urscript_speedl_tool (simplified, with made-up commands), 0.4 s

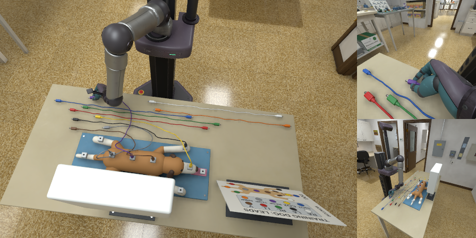R -399 1065 641, -61 79 -6, -10 -1 100, 1, tips 16 34 124, 16 57 126, 7 44 68, -10 40 61, -21 40 55. Base. Camera 1079, 5 90 44, 100 -5 0

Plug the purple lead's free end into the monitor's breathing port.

speedl(in_tool([0.067, -0.013, -0.092, 0.01, 0.00, -0.02]), a=5)
rq_move(255)
set_thumb([-0.001, -0.022, 0.010])
set_index([-0.003, 0.022, 0.011])
set_middle([0.000, 0.002, -0.010])
set_ring([0.001, 0.002, -0.008])
set_little([-0.001, 0.003, -0.006])
set_base([0.000, 0.000, 0.000])
